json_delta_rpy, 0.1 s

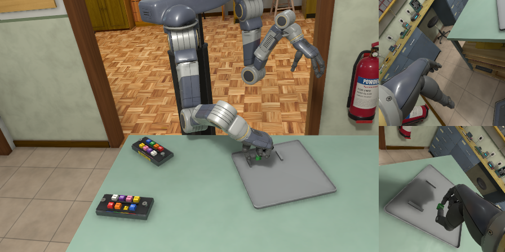R 475 -314 65, 1 0 -100, 57 82 1, 4, tips 18 32 107, 18 60 108, 7 44 63, -10 42 56, -22 42 51. L 370 201 138, 0 0 -100, -100 0 0, 96, tips 15 12 123, 21 -106 124, 4 -106 125, -13 -107 122, -28 -104 102. Base. Camera 940 -1014 775, -62 56 -55, 72 68 -12

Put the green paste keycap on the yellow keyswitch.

{"right": {"position": {"x": -13.7, "y": -23.5, "z": -0.1}, "rotation": {"roll": -0.1, "pitch": 0.1, "yaw": -6.7}, "grip": 0.00, "ring": {"ring_x": 0.4, "ring_y": 1.7, "ring_z": -0.8}}}
